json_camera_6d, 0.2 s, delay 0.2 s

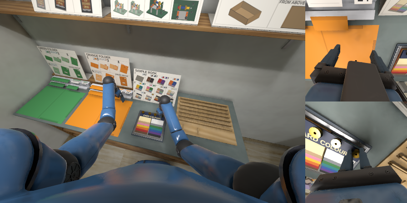R 82 123 878, 0 58 81, 88 -39 28, 22. L -305 -25 906, 1 52 85, 91 35 -23, 94. Base. Camera 833, 0 -58 -81
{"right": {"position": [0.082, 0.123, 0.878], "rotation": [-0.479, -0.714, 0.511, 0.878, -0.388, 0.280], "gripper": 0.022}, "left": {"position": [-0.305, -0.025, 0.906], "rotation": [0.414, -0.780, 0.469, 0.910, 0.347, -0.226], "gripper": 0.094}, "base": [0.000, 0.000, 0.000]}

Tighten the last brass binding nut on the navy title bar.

{"right": {"position": [0.082, 0.124, 0.879], "rotation": [-0.482, -0.712, 0.511, 0.876, -0.391, 0.282], "gripper": 0.033}, "left": {"position": [-0.305, -0.025, 0.907], "rotation": [0.414, -0.780, 0.469, 0.910, 0.347, -0.226], "gripper": 0.094}, "base": [0.000, 0.000, 0.000]}
